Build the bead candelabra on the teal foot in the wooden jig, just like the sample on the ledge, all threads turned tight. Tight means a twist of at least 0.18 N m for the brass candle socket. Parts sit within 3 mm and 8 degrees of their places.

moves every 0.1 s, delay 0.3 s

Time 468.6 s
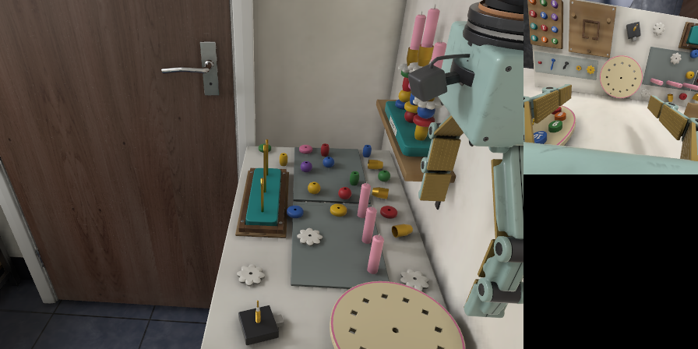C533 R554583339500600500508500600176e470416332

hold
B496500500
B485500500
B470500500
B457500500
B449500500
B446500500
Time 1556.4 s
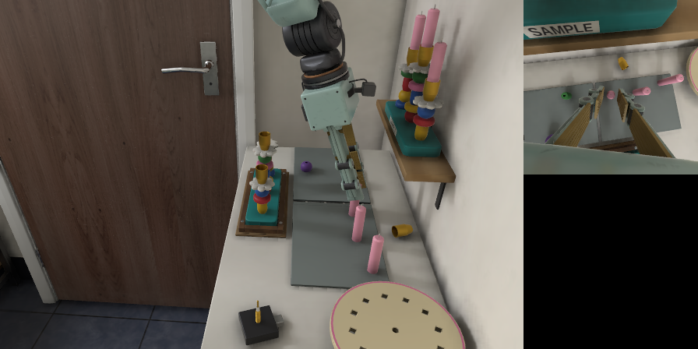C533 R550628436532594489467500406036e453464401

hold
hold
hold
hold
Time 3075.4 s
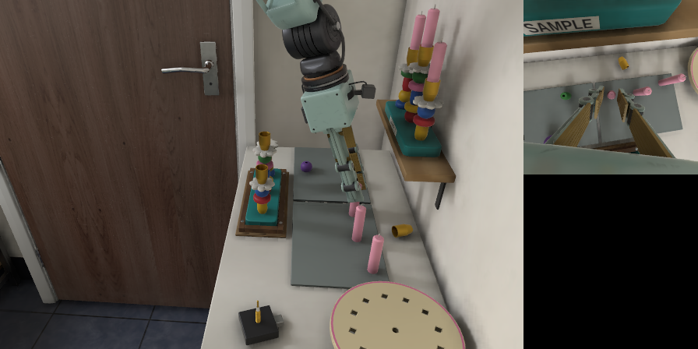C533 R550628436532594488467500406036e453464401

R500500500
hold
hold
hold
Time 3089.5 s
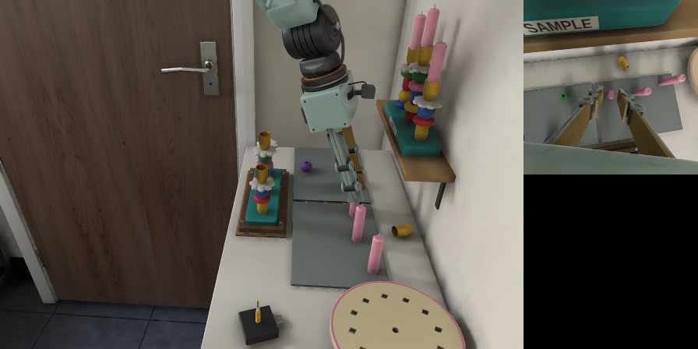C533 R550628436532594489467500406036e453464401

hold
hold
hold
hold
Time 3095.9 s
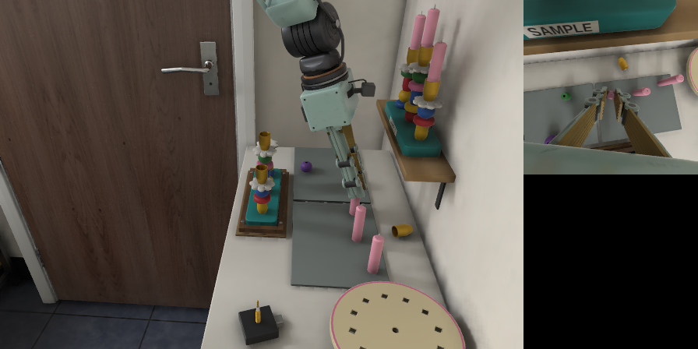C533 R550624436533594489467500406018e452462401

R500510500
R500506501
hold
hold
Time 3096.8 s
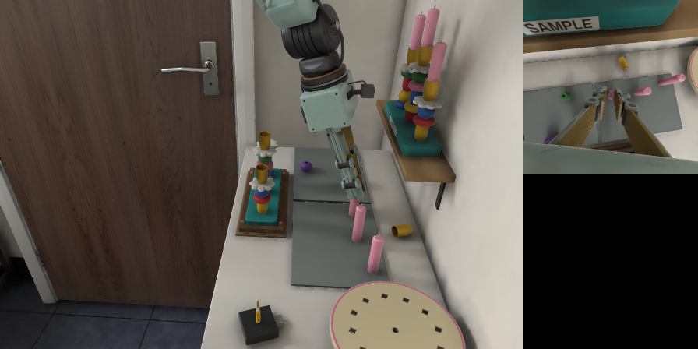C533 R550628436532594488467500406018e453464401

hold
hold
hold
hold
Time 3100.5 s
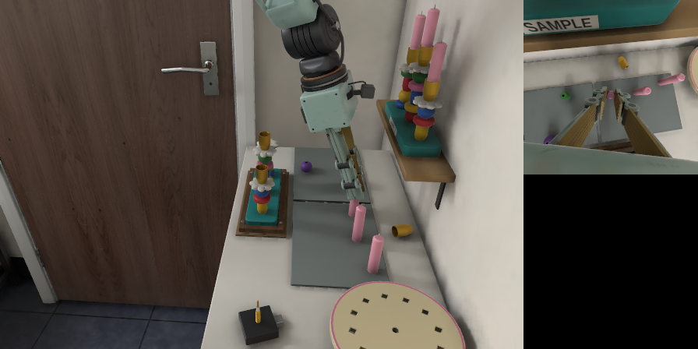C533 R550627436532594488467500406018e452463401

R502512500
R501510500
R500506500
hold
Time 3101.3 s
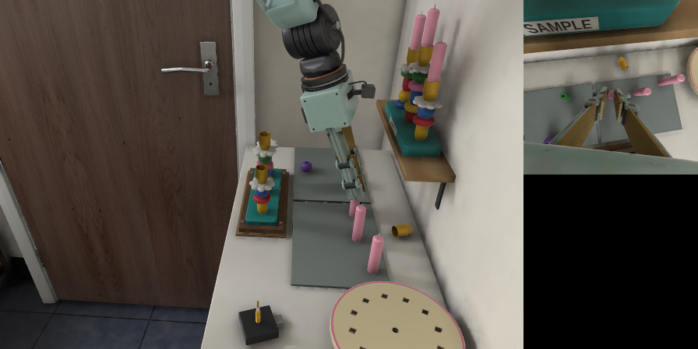C533 R550628436532594488467500406018e453464401

R500500500500500500511
hold
hold
hold
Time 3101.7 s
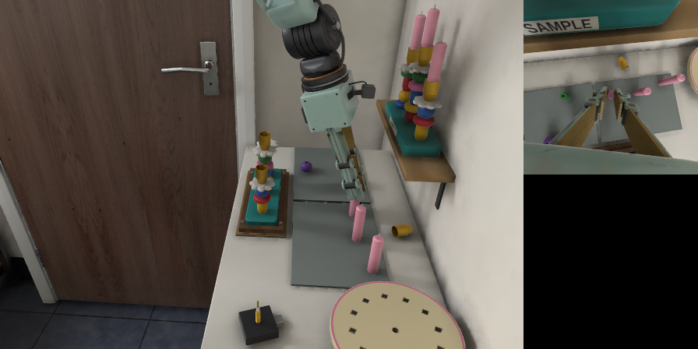C533 R550628436532594488467500406020e453464401

hold
hold
hold
hold
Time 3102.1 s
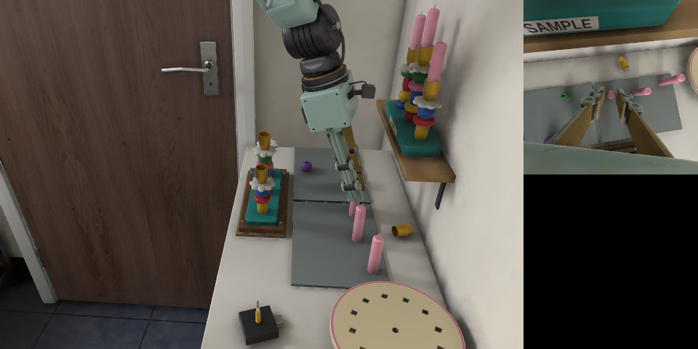C533 R550628436532594488467500406030e453464401

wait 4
R500483500
R500467500500500500506
R499466500
R500481500
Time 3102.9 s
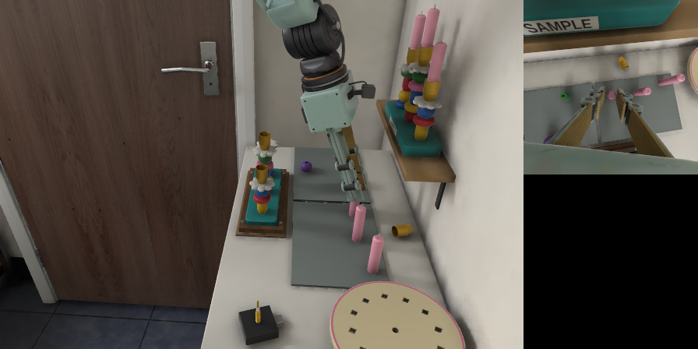C533 R550628436532594488467499406030e452463401

R500494500
hold
hold
hold
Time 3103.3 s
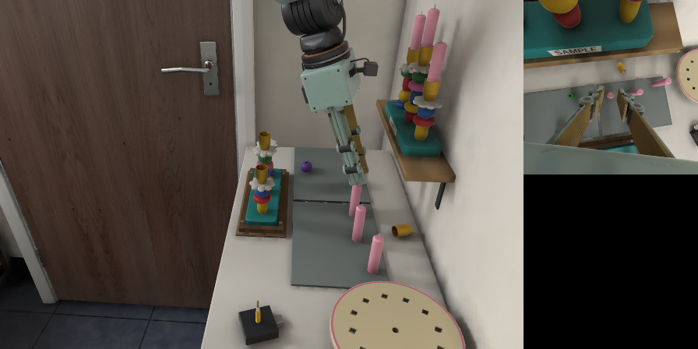C533 R549616436532594488467500406036e449457399

hold
hold
R500515500
R500529500
R501533500
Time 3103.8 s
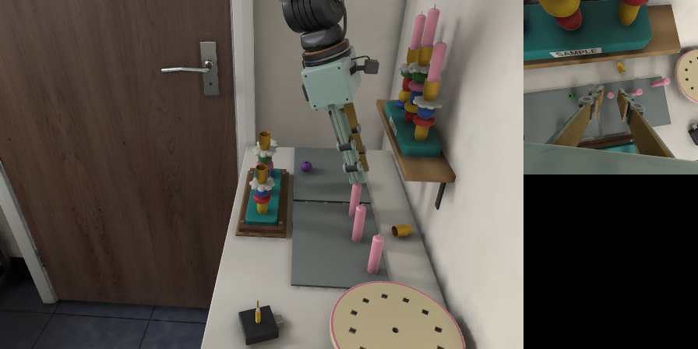C533 R549616436532594488467500406036e449457399

R500523499
R500510499
hold
hold
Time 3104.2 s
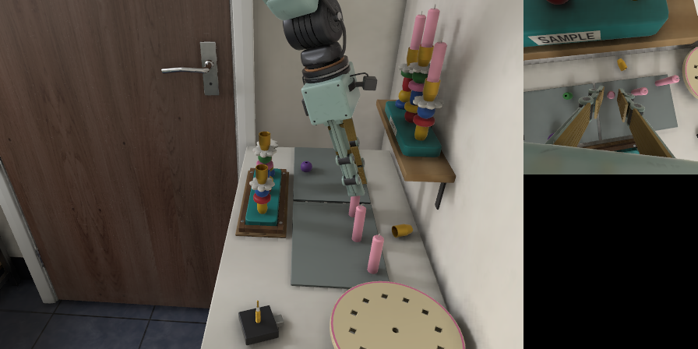C533 R550627436532594488467499406036e453464401

R500499500501500500478
hold
R500500500
hold
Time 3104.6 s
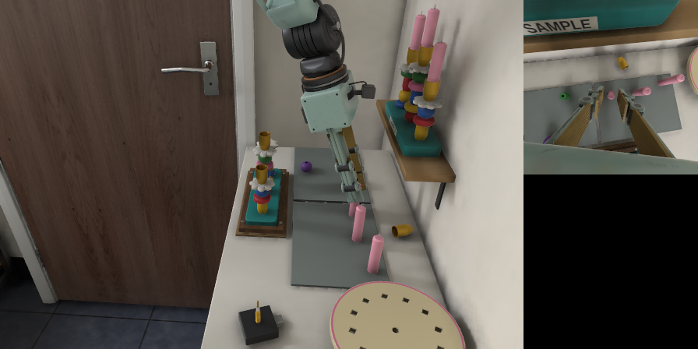C533 R550628436532594488467500406036e453464401

hold
hold
R499501500500500500493
R499501500500500500504
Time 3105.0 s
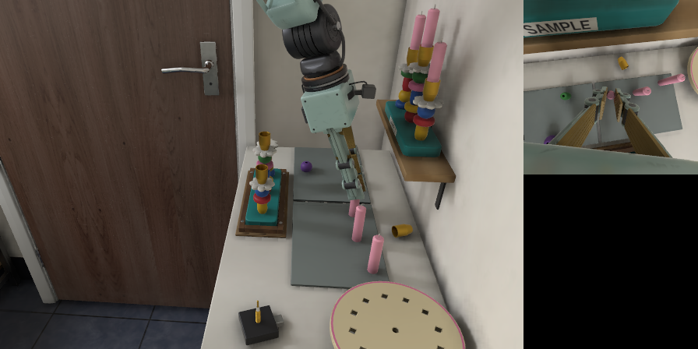C533 R550628436532594489467500406019e453464401

hold
hold
hold
hold
hold
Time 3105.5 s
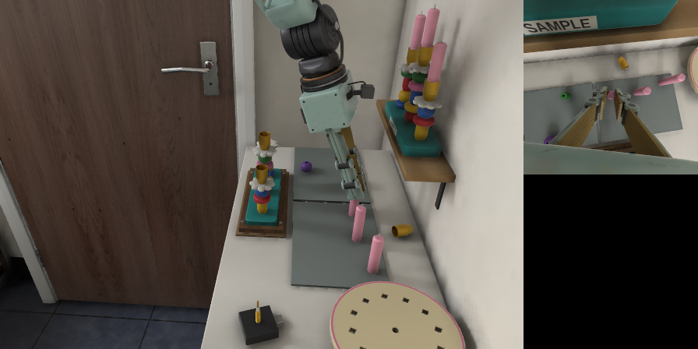C533 R549628436532594489467500406018e453464401

R501493500
R501487500
R500490500
R501502500
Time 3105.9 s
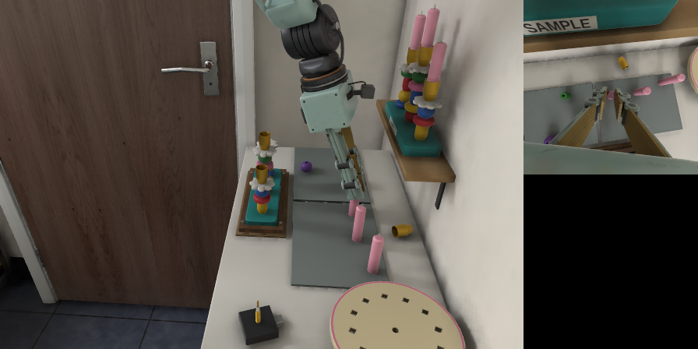C533 R549628436532594489467500406018e452463401

R501509500
R500509500
hold
R500502500
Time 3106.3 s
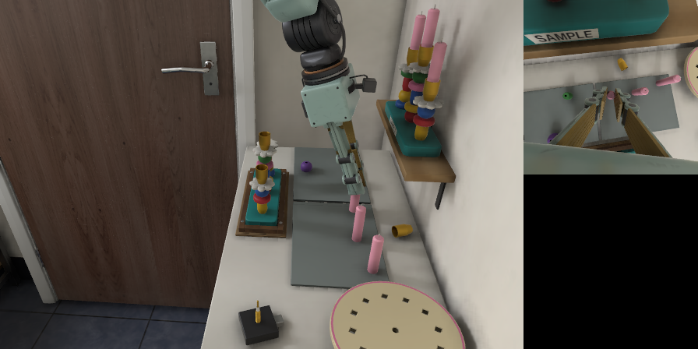C533 R550626436532594489466500406018e452463401

hold
hold
R500500500500500500511
R500500500
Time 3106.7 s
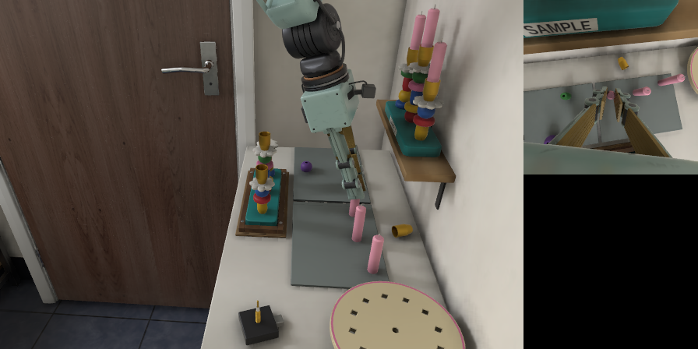C533 R550628436532594489467500406018e453464401

hold
hold
hold
hold
hold
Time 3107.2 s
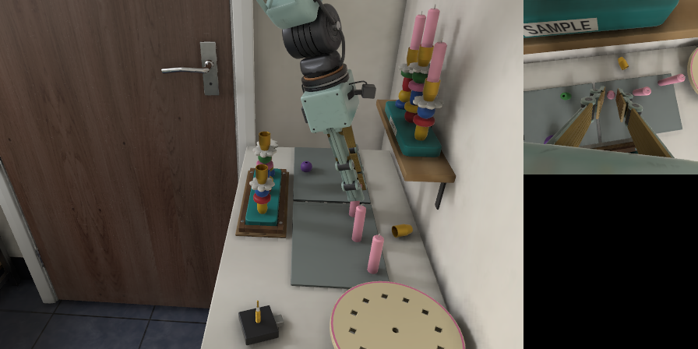C533 R550628436532594489467500406030e453464401

hold
R500483500
R500468500500500500506
R499467500
R500481501
R500494500
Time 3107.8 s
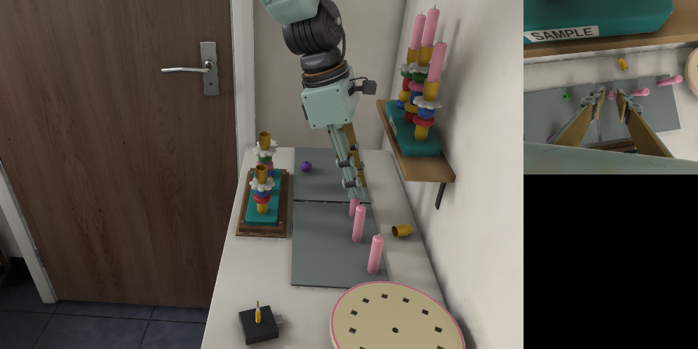C533 R550621436533594489467500406030e451459400

R500497500
hold
hold
hold
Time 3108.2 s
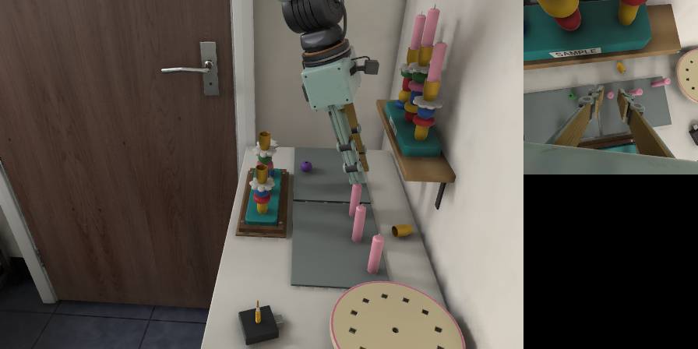C533 R550616436532594489467500406036e449456399

hold
R500515500
R500530500
R501533500
R500522499
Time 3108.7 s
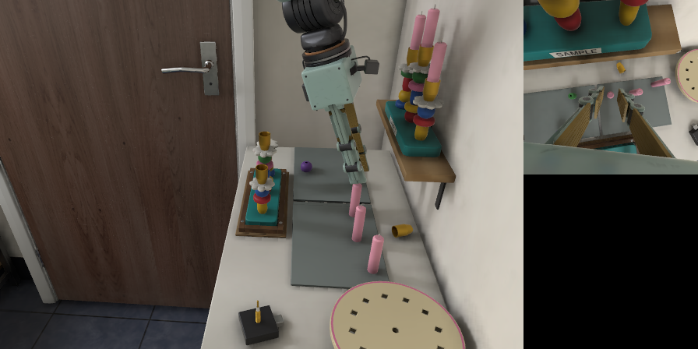C533 R549620436532594489467500406036e450458399

R500509500
R500505500500500500500
hold
R499500500500500500478
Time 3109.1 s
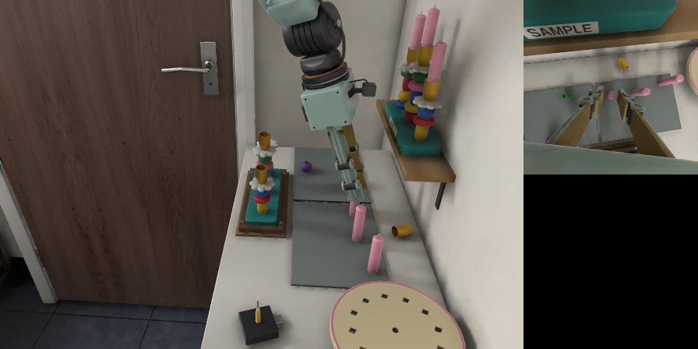C533 R550628436532594489467500406036e453464401

hold
R500499500
hold
hold
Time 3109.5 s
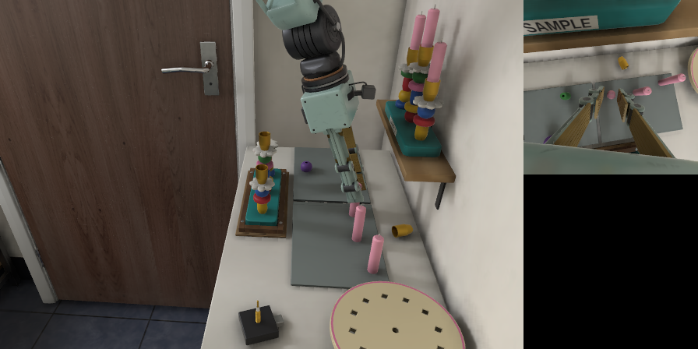C533 R550628436532594489467500406024e453464401

hold
R500500500500500500493
R500500500500500500504
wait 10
R492489500
R484477501
R474469500
R469471499
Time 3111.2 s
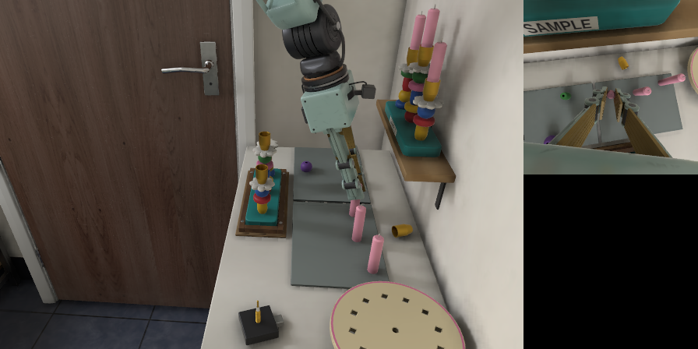C533 R549628436532594489467500406018e452462401

R463471498
R460469497
R459469496
R459469496
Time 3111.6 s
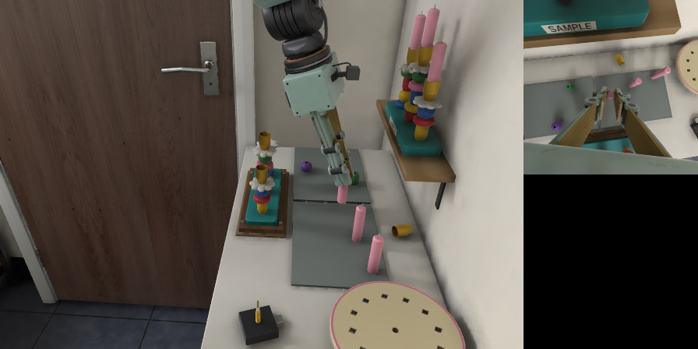C533 R536614436534594490467501406018e441448399

R459468496
R459469497
R459470497
R461472496
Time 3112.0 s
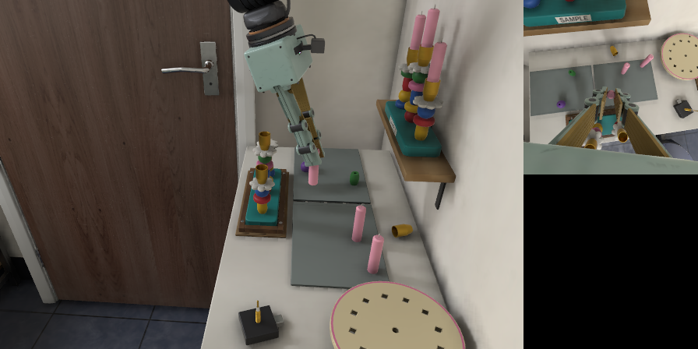C533 R518600434534593490467502406018e427433396

R467480497
R476490498
R487502499
R494509500
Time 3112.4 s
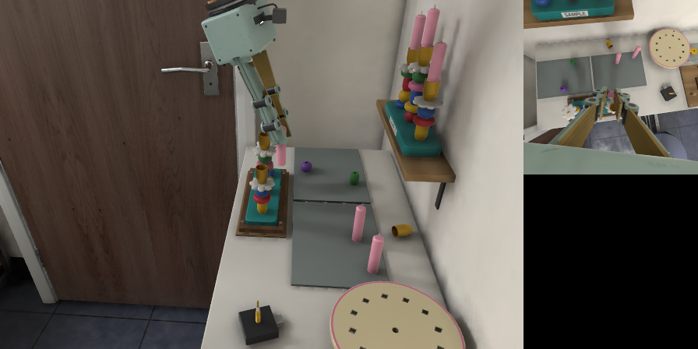C533 R503589433534594490467501406018e414421392

hold
R500503500
hold
hold
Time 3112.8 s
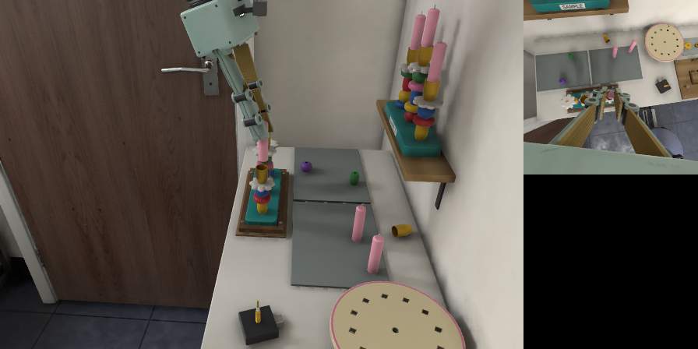C533 R498590433532594489467500406018e413421393

R499506500
R499511500
R500514500
R500512500
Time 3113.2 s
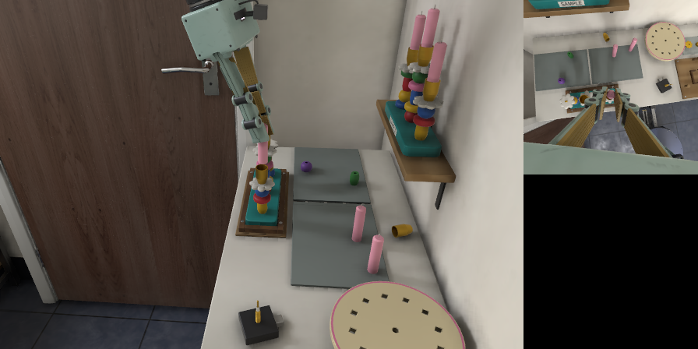C533 R498591433532594489467500406018e413421393

R500512500
R500512500
R500507500
hold
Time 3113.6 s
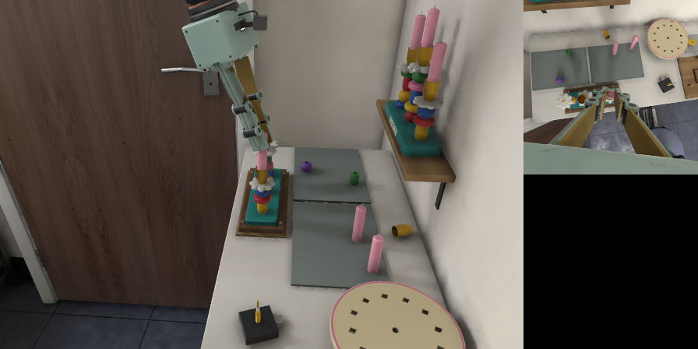C533 R498596433532594489467500406018e416424395

hold
hold
R500500500500500500510
hold
